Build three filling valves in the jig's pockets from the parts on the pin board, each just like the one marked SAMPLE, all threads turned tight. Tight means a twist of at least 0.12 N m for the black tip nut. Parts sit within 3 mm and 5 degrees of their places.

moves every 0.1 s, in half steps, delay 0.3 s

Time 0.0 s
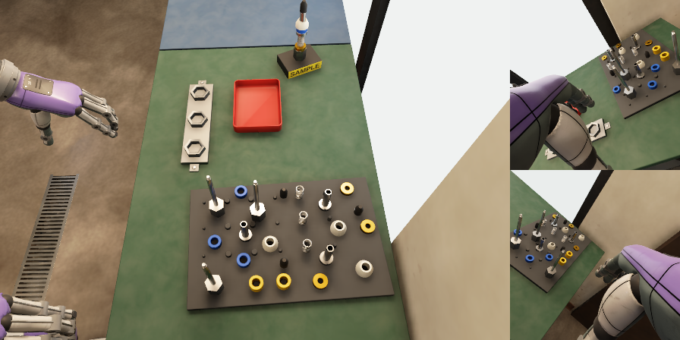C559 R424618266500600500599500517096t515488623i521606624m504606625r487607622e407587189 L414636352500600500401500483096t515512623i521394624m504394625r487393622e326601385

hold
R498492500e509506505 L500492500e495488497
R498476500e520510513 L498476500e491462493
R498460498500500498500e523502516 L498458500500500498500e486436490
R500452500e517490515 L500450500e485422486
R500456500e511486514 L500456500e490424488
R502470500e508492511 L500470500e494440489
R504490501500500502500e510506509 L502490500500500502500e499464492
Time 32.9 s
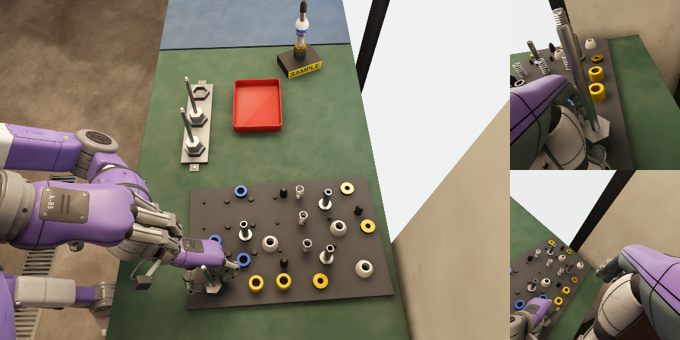C559 R456607291500600500599500517096t515488623i521606624m504606625r487607622e445587218 L472695297512593465406500467022t517481607i517431608m506457574r490460566e401673365

Lt500498499i500501499
Lt500495499i500503498m500500498r500499499
Lt501492498i501505497m500500497r500500497
Lt501492499i501506497m500500497
L502496502t501492498i502509497m500500497r500500497
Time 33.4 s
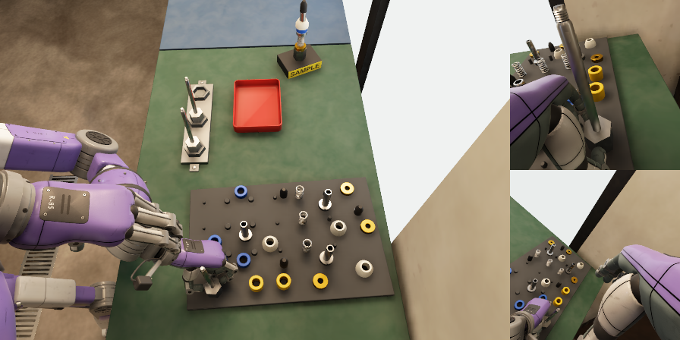C559 R456607291500600500599500517096t515488623i521606624m504606625r487607622e445587218 L472696297512593465406500467020t516482607i518436608m506457575r490460566e401673365

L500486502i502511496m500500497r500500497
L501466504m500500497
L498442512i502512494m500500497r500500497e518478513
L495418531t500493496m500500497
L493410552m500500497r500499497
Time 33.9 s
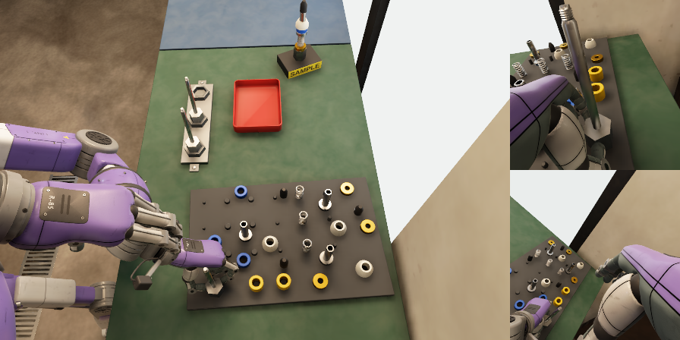C559 R456607291500600500599500517096t515488623i521606624m504606625r487607622e445587218 L472695297512593465406500467016t517477607i518434609m506457570r490460561e401673365

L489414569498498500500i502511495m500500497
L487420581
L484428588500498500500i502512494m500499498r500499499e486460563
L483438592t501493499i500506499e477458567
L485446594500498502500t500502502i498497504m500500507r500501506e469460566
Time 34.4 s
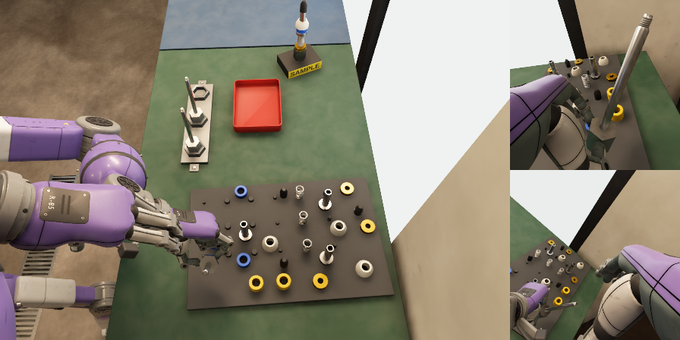C559 R456607291500600500599500517096t515488623i521606624m504606625r487607622e445587218 L470676307513593465406500466016t517476608i518435608m506457565r490459557e404666372

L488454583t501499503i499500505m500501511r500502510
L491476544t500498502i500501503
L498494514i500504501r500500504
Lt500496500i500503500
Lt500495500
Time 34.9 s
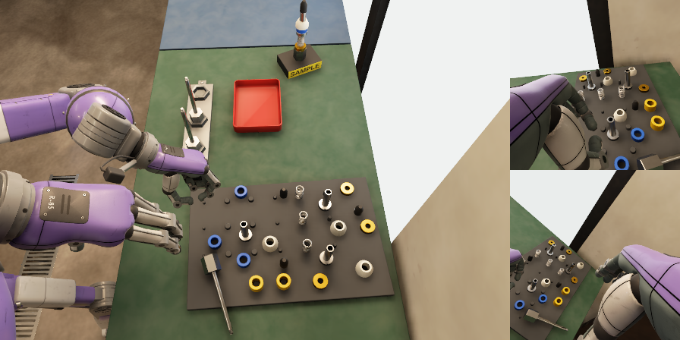C559 R456607291500600500599500517096t515488623i521606624m504606625r487607622e445587218 L467660330513593465406500465004t517470606i519444607m507457570r490460562e398656389

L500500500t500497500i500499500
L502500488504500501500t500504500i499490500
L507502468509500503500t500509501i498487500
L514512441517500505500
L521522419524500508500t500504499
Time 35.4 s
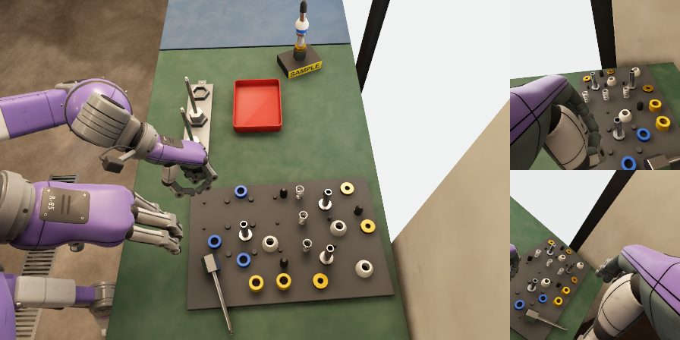C559 R456607291500600500599500517096t515488623i521606624m504606625r487607622e445587218 L466659332513593465406500465000t517463607i519448608m507457574r490460566e397656390

L525534409526500510500t500501499
L525544407528500511500i500499499
L521554411528500509500
L520560412526500510500e548490413
L520566415524500508500e546474425
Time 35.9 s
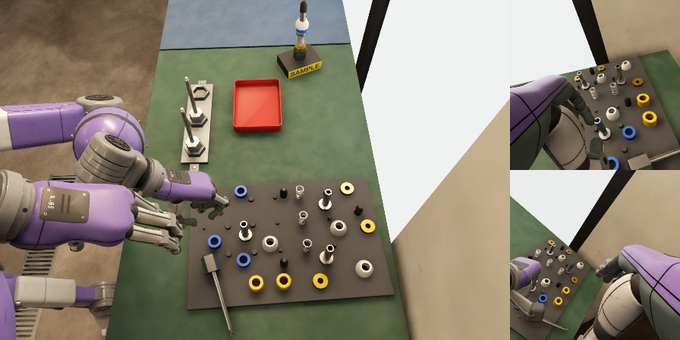C559 R456607291500600500599500517096t515488623i521606624m504606625r487607622e445587218 L470663316507598480406500465010t517471606i517435608m506457574r490460566e413655375

L521570417524500508500e547458429
L518572428521500507500e539460429
L518568436517500505500e524478425
L512558449513500506500e509496434
L508542464509500505500e506498450
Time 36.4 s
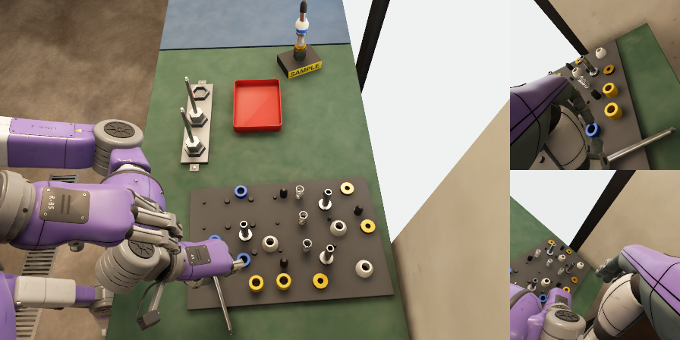C559 R456607291500600500599500517096t515488623i521606624m504606625r487607622e445587218 L475680295498600504406500465011t517471606i517434607m506457574r490460566e426650352

L505524479504500501500e506492473
L504514489502500500500e506488487
Le503490495
L500502498
L500500500500500500500
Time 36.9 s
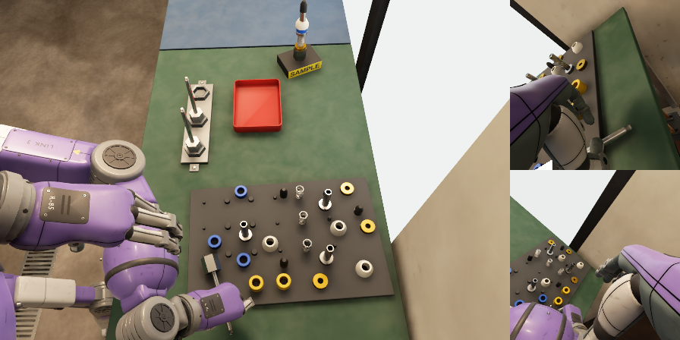C559 R456607291500600500599500517096t515488623i521606624m504606625r487607622e445587218 L478693283494599516407500464011t517471606i517434607m506457574r490460566e430647338

hold
hold
L500508502500502500500e503498504
L501522504500504500500e503492508
L501536504500504500500e501496506
L500542502e496508503
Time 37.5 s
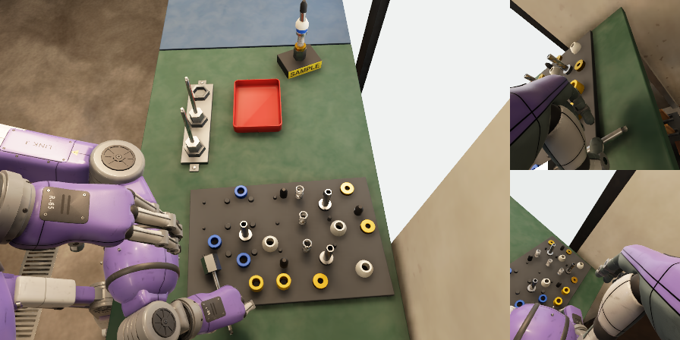C559 R456607291500600500599500517096t515488623i521606624m504606625r487607622e445587218 L479694283494599516406500465011t517471606i517434607m506457574r490460566e431645337

L498540500500502500500
L500530500
L500516500
Li500500501
hold
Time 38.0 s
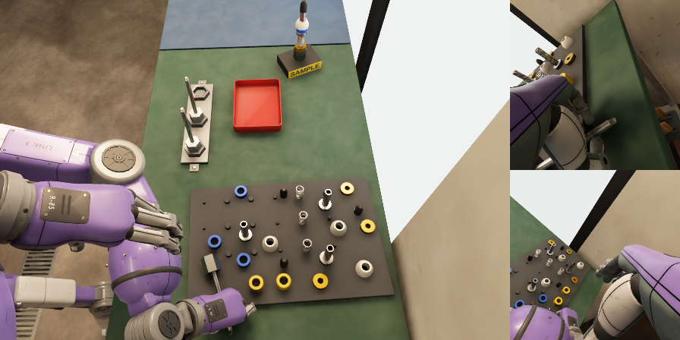C559 R456607291500600500599500517096t515488623i521606624m504606625r487607622e445587218 L479702283494598517406500467011t517471606i517434607m506457574r490460566e430646338

hold
Lt500497501i500502502
Lt500495500i500504501
hold
Li500504501
Lt500503500i500504501
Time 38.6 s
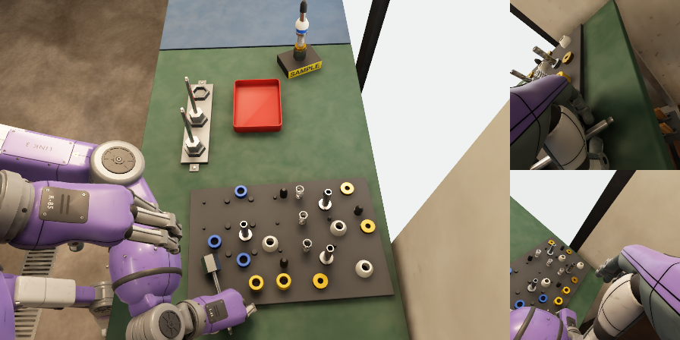C559 R456607291500600500599500517096t515488623i521606624m504606625r487607622e445587218 L479703283495599516406501467009t517470606i518436607m506457574r490460566e430647338

hold
Li500504501
hold
Li500503501
Li500504501
hold
Li500503501
Li500503501
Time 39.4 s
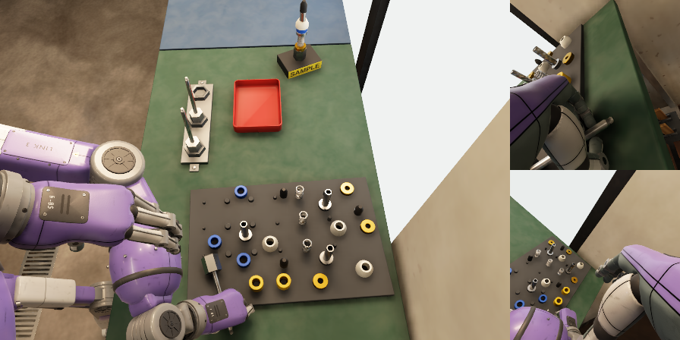C559 R456607291500600500599500517096t515488623i521606624m504606625r487607622e445587218 L479703283496599516406501467006t517471606i519442607m506457574r490460566e430647338

Li500503501
Li500503501
Lt501499500i500500501
Lt501495499i500502500m500500498r500500498
Lt501492498i501504498m500500497r500500497
L498502498498500502500t501492498i501505498m500500497r500500497
L498482500492500499500t501493497i501506498m500500497r500500497
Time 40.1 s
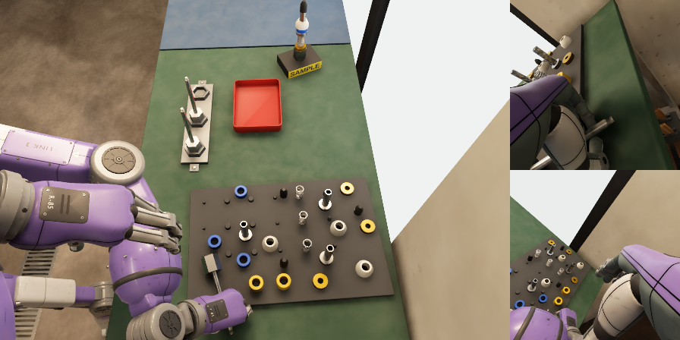C559 R456607291500600500599500517096t515488623i521606624m504606625r487607622e445587218 L479703283495599516406501467003t517470606i519447606m507457574r490460566e430647338

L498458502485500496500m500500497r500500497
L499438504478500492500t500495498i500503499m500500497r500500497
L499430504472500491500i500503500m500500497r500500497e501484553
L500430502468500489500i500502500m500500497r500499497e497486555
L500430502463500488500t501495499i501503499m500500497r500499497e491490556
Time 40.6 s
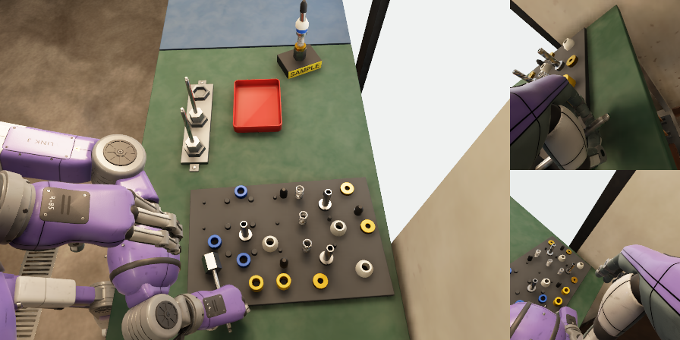C559 R456607291500600500599500517096t515488623i521606624m504606625r487607622e445587218 L479696283498600507406500467000t518463604i520452605m507456568r490460561e430646343

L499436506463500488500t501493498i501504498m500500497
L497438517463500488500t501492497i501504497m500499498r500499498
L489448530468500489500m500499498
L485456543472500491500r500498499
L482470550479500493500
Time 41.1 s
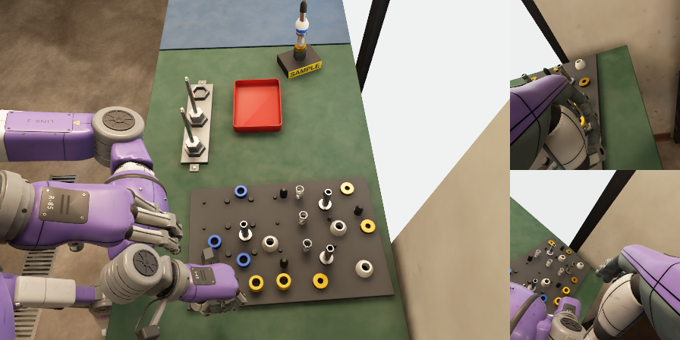C559 R456607291500600500599500517096t515488623i521606624m504606625r487607622e445587218 L479680283508597478406500467000t518462606i521452607m507456564r490459557e428644356

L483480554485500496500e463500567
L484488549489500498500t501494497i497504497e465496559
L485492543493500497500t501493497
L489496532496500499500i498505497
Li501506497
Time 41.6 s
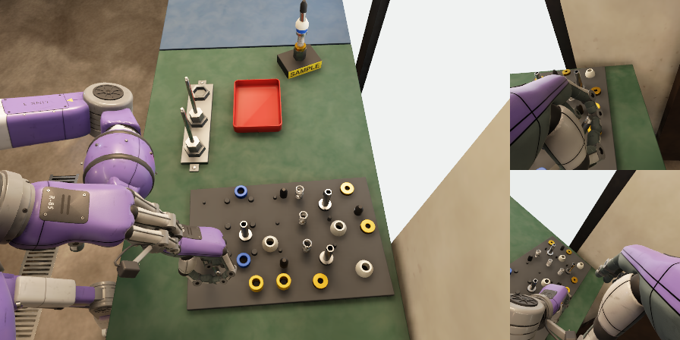C559 R456607291500600500599500517096t515488623i521606624m504606625r487607622e445587218 L475670294514590459406500467000t517461605i523451607m507455563r490457556e420646373

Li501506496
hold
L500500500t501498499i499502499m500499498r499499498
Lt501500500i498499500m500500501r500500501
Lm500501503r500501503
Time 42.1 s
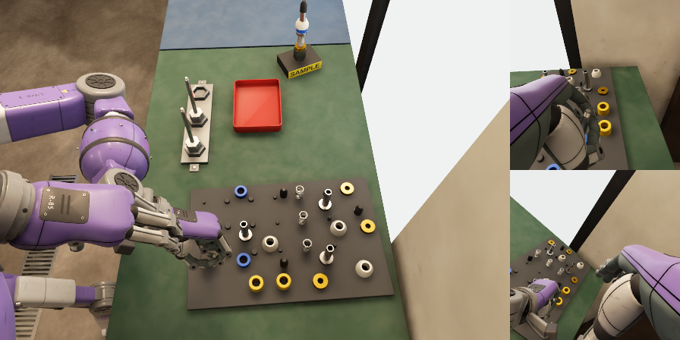C559 R456607291500600500599500517096t515488623i521606624m504606625r487607622e445587218 L473669300515589457406500467000t517461606i522452607m507455563r490457556e415645381

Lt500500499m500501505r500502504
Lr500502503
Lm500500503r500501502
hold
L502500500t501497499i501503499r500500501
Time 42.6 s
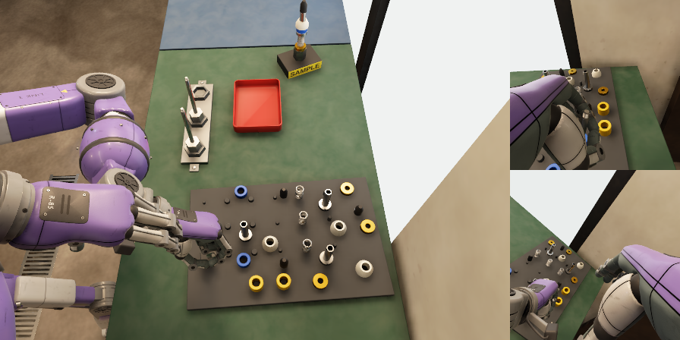C559 R456607291500600500599500517096t515488623i521606624m504606625r487607622e445587218 L473669300515589457406500467000t517462606i520450607m507456566r490458558e415645381

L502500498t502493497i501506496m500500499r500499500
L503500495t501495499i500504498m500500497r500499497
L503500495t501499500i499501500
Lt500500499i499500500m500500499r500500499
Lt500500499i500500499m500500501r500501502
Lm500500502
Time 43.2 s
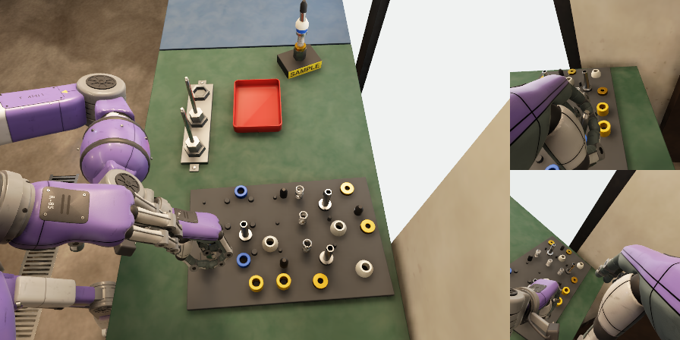C559 R456607291500600500599500517096t515488623i521606624m504606625r487607622e445587218 L474669299515589457406500467000t517461606i521450607m507456566r490458558e415645380

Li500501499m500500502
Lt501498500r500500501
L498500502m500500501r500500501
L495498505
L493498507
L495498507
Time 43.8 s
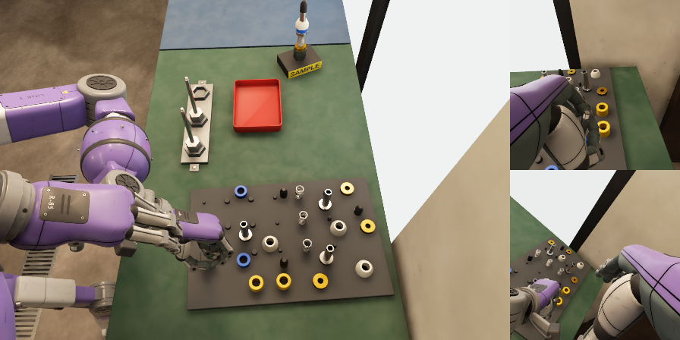C559 R456607291500600500599500517096t515488623i521606624m504606625r487607622e445587218 L474669299515589457406500467000t517462605i520450607m507456567r490458560e415645380

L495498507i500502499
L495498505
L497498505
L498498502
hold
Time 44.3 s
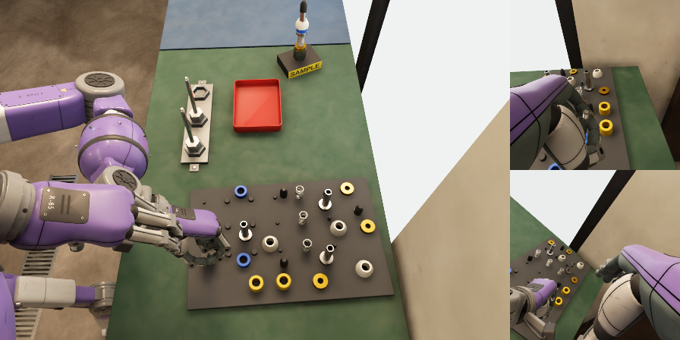C559 R456607291500600500599500517096t515488623i521606624m504606625r487607622e445587218 L473669301515589457406500467000t517461606i520450607m507456568r490459560e414645381

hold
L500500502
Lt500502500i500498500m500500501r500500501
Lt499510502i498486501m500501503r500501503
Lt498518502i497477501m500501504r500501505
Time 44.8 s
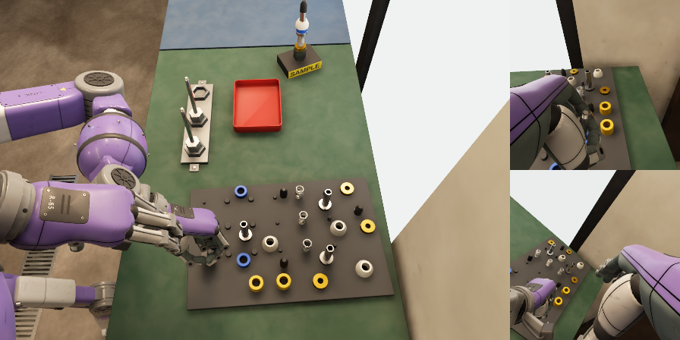C559 R456607291500600500599500517096t515488623i521606624m504606625r487607622e445587218 L472668301515589457406500467000t517461606i520450607m507456568r490459560e414645382

Lt498518501i497477500m500501504r500501505
Li498484499m499500505
Lt499506499i499494499
Lm500499502
Lt501501499i500501500
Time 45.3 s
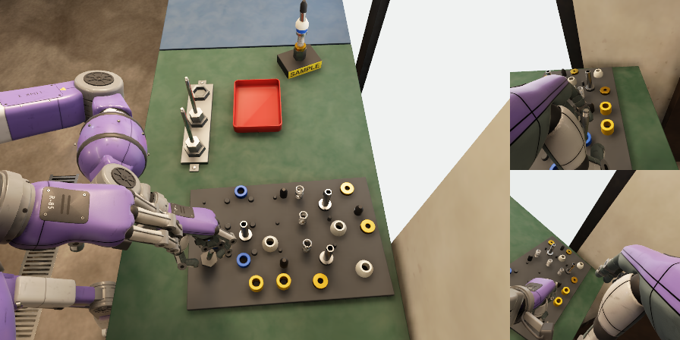C559 R456607291500600500599500517096t515488623i521606624m504606625r487607622e445587218 L472668301515589457406500467023t516479608i517426608m507457572r490460566e414645382

L499496506
L497492517t501500500
L499492531505506505500
L502496538510514512500
L505500544515518518500
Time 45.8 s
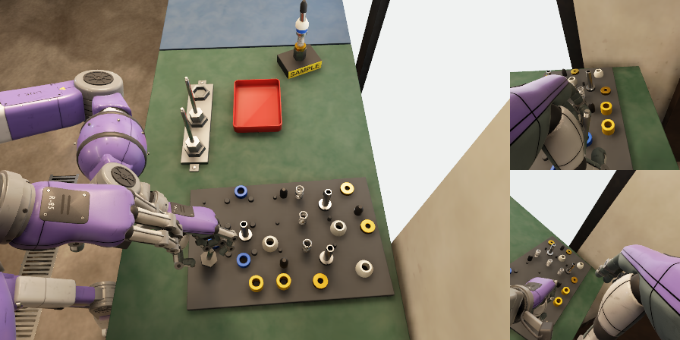C559 R456607291500600500599500517096t515488623i521606624m504606625r487607622e445587218 L472668302515589457406500467028t516483606i516423607m506456575r490460566e413645382

L505506544519520519500
L501512544524522520500
L496522537525522518500
L495532529520518513500e503484504
L493542521516512509500
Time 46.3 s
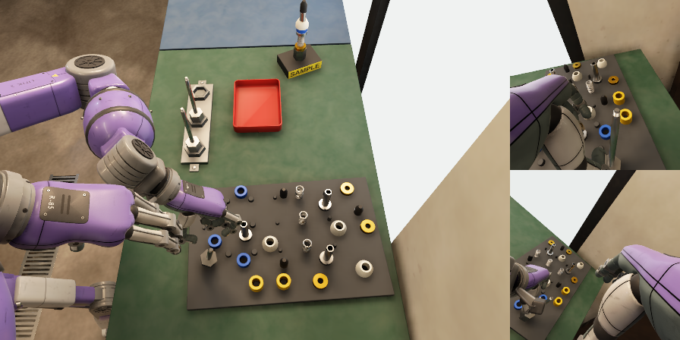C559 R456607291500600500599500517096t515488623i521606624m504606625r487607622e445587218 L472668313498595467402491480028t516483607i516423607m506456575r490460566e411639388

L492542514511508506500
L493540507507504505500
L494530503
L496518501
hold
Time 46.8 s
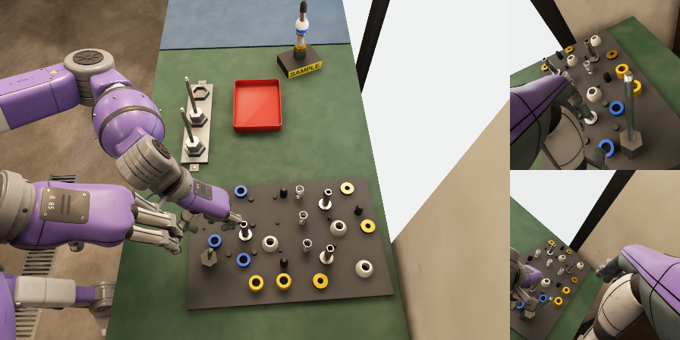C559 R456607291500600500599500517096t515488623i521606624m504606625r487607622e445587218 L470678320485597483402483490028t516483607i516423607m506456575r490460566e412637389

hold
hold
L499510484499494494500
L499522468496486490500
L496532454496482487500
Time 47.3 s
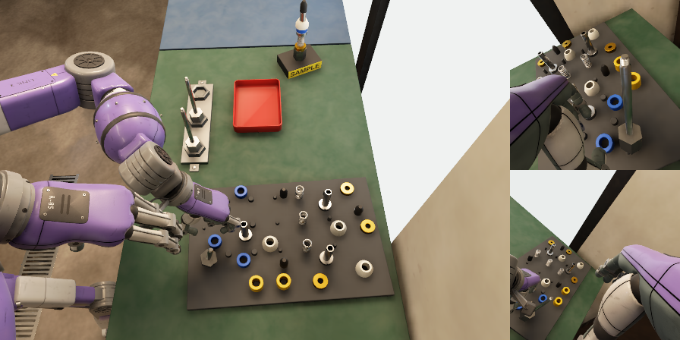C559 R456607291500600500599500517096t515488623i521606624m504606625r487607622e445587218 L469681320484597484402483490028t516483607i516423607m506456575r490460566e411638389

L494536454498480486500
L494540466498486490500
L496540487499492494500
L496534499
L496526503e492506503
